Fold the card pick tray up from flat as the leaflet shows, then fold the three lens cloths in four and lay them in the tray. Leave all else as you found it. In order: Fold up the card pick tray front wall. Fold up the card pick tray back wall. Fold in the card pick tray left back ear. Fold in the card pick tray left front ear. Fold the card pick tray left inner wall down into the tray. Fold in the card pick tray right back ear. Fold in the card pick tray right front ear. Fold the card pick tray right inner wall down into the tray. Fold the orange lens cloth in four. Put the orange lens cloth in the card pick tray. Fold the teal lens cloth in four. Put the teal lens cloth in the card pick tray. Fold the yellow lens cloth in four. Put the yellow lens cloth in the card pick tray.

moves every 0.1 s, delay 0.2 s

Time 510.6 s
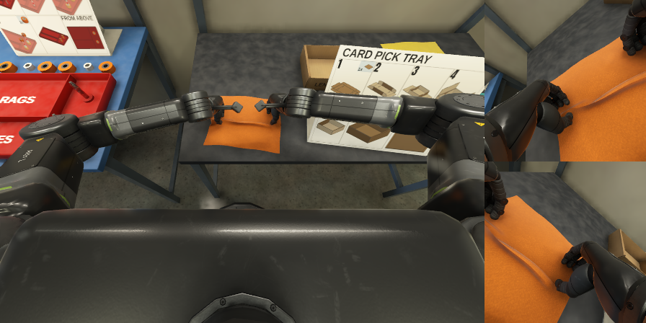C567 R526640357493600501489499599030t516527623i521571625m504572625r487570621l473572609e603572301 L477640355507600501497501400015t517462620i521435624m504430624r487431622l472429609e399585299 E500566

R500502498t499484504i501505501m500502502r500502500l500502500 Lt499506502i500499501m500502501r500505500l500504500
R500499499500500500500t498477507i501509503m500505503 L500499499500500500500t499506502r500504500l500504500
Rm500507503r500504500 Lt500503501m500501501
Ri500503501m500507503r500502500
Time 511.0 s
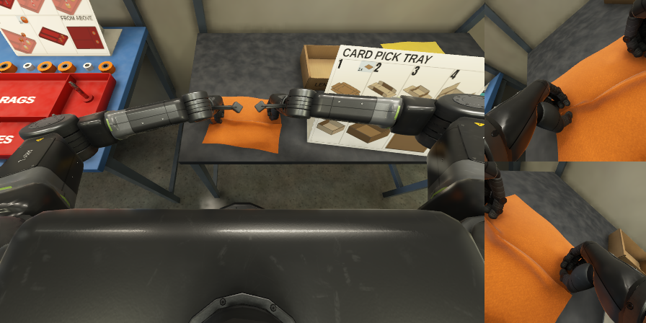C567 R526640357493600501489499599012t516538621i521565624m504566623r487569621l473571609e603572301 L477640355507600501497502400014t516464622i521436624m504434624r487436622l472434609e399585299 E500566

Rt499494501m500506502r501500500 Lt500499500i500501500m500501500r500501500l500502500
Rm500507502r500499500 Lr500501500
Rt499494501 Lt500500501
Lt500502501r500501500
Rm500506502 L500501499i500499501m500500501
Rt500495501 L500502499t500497499i500502500m500502500r500501500l501501500
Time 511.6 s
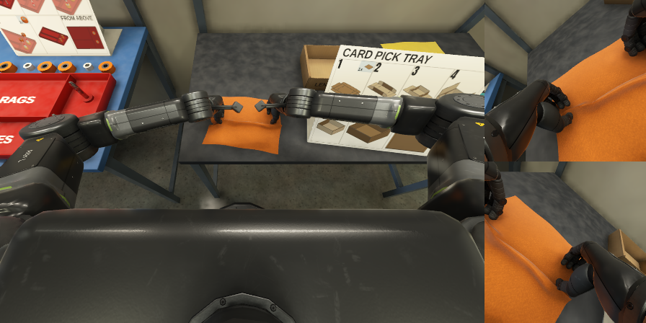C567 R526640357493600501489498599031t515524624i521570625m504570625r487571621l473573609e603572301 L477640355507600501497502400015t516466623i521437625m504435624r487439622l472437609e399585299 E500566

Lt501492498i500505499m500504500r500501500
Lt501491498r500501500
Lt500496499r500502500l500501500
Lt500492497i500505499m500503500r500502500l500502500
Rt499496500 L500502499r500502500
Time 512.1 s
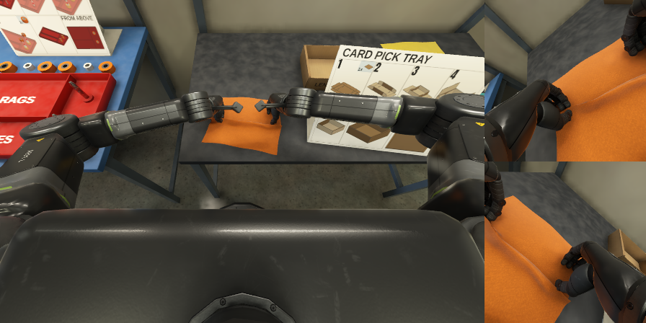C567 R526640357493600501489498599033t515523625i521570625m504571626r487571621l473573609e603572301 L477640355507600502497502400004t516459622i521441624m504439624r487440622l473438609e400585299 E500566

Lt501483493i499510497m500506499l500502500
Lt502480490i499513495m500507498r500501500
Rt500498500m500504501 Lt503473485i499518492m501508497r500501500l500502500
Lt504472484i499519492m501508497r500502500
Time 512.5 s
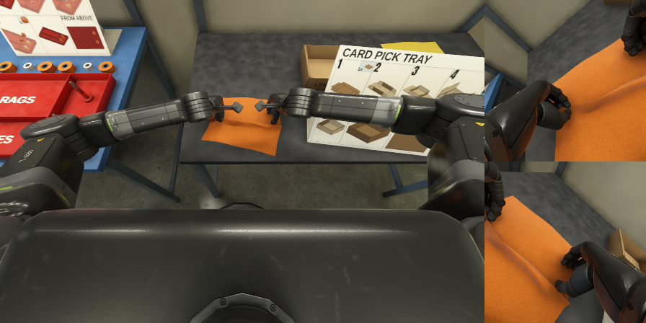C567 R526640357493600501489498599035t515521625i521570625m504571626r487571621l473573609e603572301 L477640355507600502497502400000t517456621i521441624m504441624r487442622l473440609e400585299 E500566

Lt504471483i499520491m501508497l500502500
Rt500500499 Li499521491m500509497r500502500
Rt500501500 Lt505471483i501522491r500502500l500502500
Rm500503501 Lt505471482
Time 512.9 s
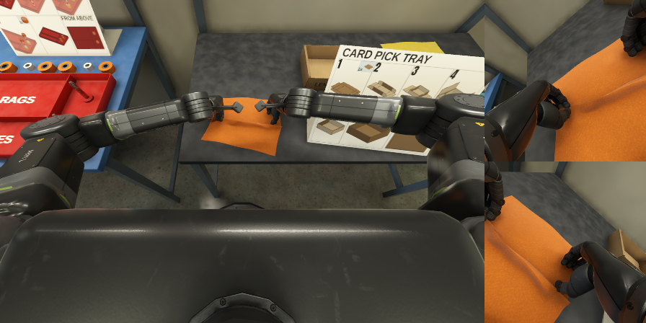C567 R526640357493600501489498599035t515521624i521570625m504572625r487571621l473573609e603572301 L477640355507600502496502400000t516455621i518441625m505443624r487444622l472443609e400585299 E500566

Lt505470482i504523491m501510496
Rt500501500 Lr500501500l500501500
Rm499502501 Lt505470482
Rt500502500 Lt504470482i500524490m500510496r500502500l500501500
L499502499i499525489l500501500
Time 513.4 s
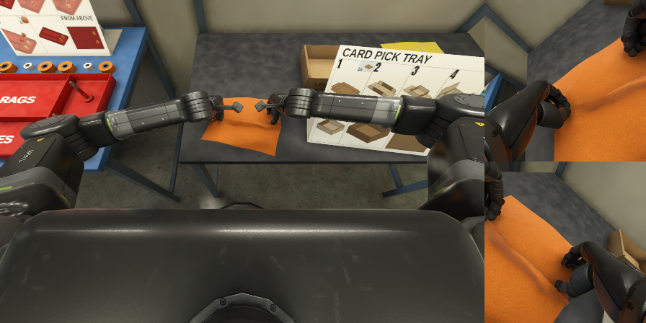C567 R526640357493600501489498599034t515522624i521570625m504572625r487571621l473573609e603572301 L477640355507600502497502400000t517454621i520440625m504444624r487446622l472444609e400585299 E500566

Rm500501501 Ll500501500
Lt503470482m501510495r500501500l500502500
Li497525489r500502500
Lt503477485m502508496l500502500
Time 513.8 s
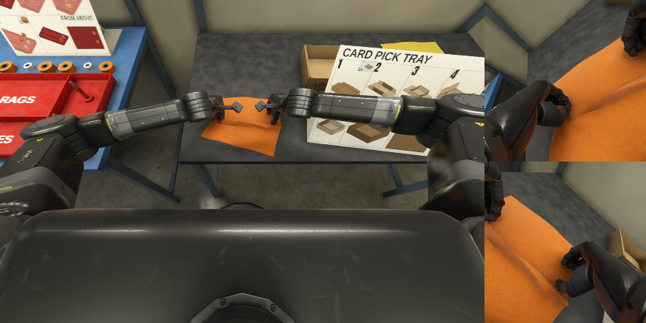C567 R526640357493600501489498599032t515523624i521570625m504571625r487571621l473573609e603572301 L477640355507600502497502400000t518448619i522443625m503447624r487448622l472446609e400585299 E500566

R500500499t500497500i500503500m500505501r500503500l500503500
R500495499t500492500i500506500m500509501r500507500l500506500 Lt503478485
R500489499t500491500m500510501r500506500 Lm501509496
R501484500t500495500m500506500
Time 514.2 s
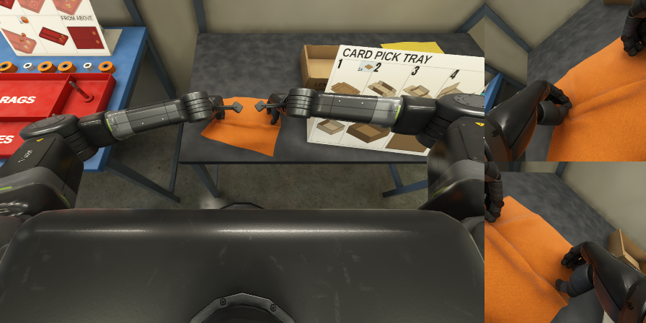C567 R526640357493600501489498599035t515522624i521572625m504573626r487572621l473575609e603572301 L477640355507600502497502400000t518446618i523443626m504447624r487450622l472448609e399585299 E500566

R500483499i500502500m500500499l500502500 Lt502477485
R499489495501502499500t500495500i500506500m500502499r500506500l500506500 Li496524489
R498494490502504497500 Lm500509495
R498498488502506496500t500496500
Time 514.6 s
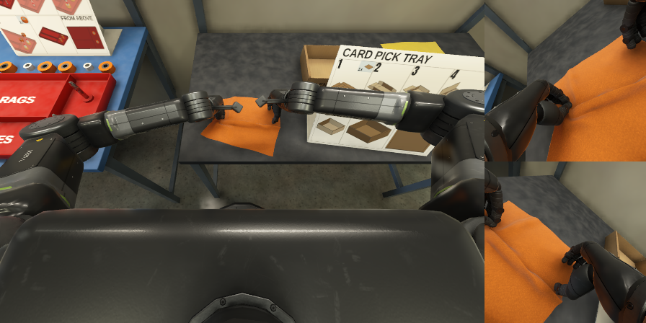C567 R526634357493600501489499599048t515516624i521577625m504580626r487577621l473580610e604570301 L477640355507600502497502400000t519446618i523443626m505447624r487450622l472448609e399585299 E500566

R498498488502506496500
R498499488501506497500 Lr500501500
R498499488501505497500
R498499492501503498500
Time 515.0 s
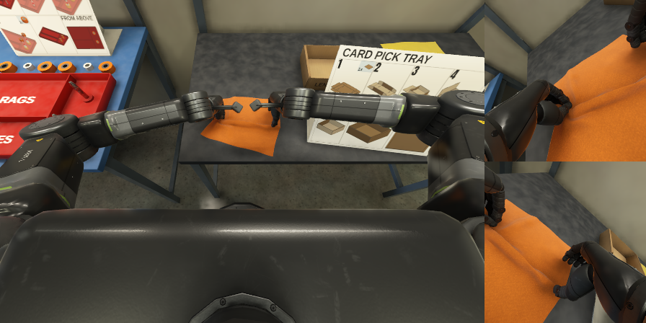C567 R526634353498600504496496600056t515511624i521582625m504583625r487583621l473585609e603571302 L477640355507600502497502400000t518446618i523443626m504447624r487450622l472448609e399585299 E500566

hold
hold
hold
hold
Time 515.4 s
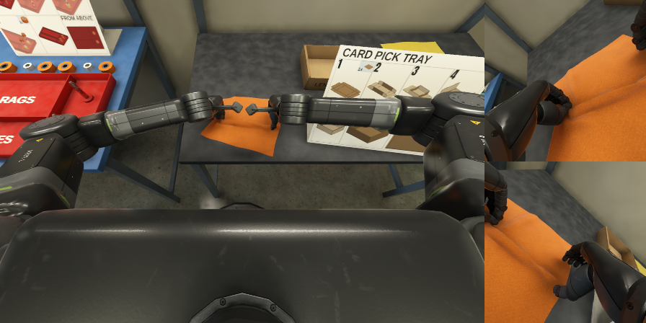C567 R526634350500600505500495600056t515511624i521582625m504583625r487583621l473585609e601572302 L477640355507600502497502400000t518446618i523443626m504447624r487450622l472448609e399585299 E500566

hold
R500499501
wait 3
R499504497500498501500t500502500r500498500l500498500
R499508495500497503500t500507500i500497500m500498500e505501496
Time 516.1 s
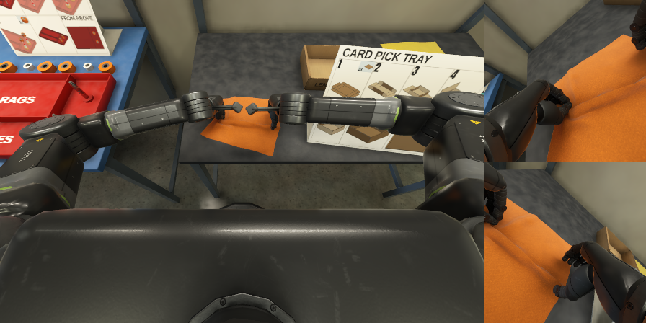C567 R526633350500600505500495600056t515511624i521582625m504583625r487583621l473585609e601572302 L477640355507600502497502400000t518446618i523443626m504447624r487450622l472448609e399585299 E500566

R500512494500496504500t500502500i500498500l500499500
R500511495501496504500t500506500i500497500
R499508496t500498500i499500500
Ri500501500
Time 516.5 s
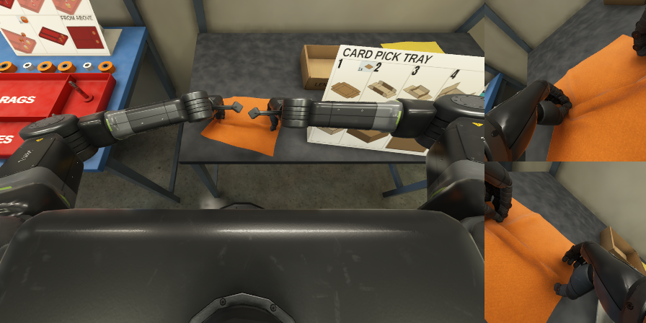C567 R525637349496600505496495600050t515515624i521580625m504581626r487581621l473583609e603572301 L477640355507600502497502400000t518446618i523443626m504447624r487450622l472448609e399585299 E500566

Ri500501500
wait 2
R500500499
R500501499
R500502500
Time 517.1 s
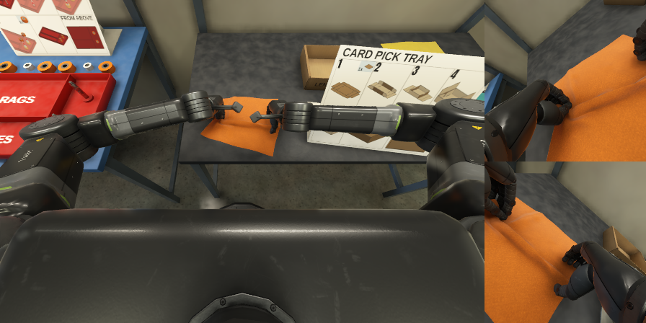C567 R525638348495600505495494600052t515514624i521580625m504581626r487581621l473583609e604573300 L477640355507600502497502400000t518446618i523443626m504447624r487450622l472448609e399585299 E500566

R500503500
R499503500
R499503500
R500504500
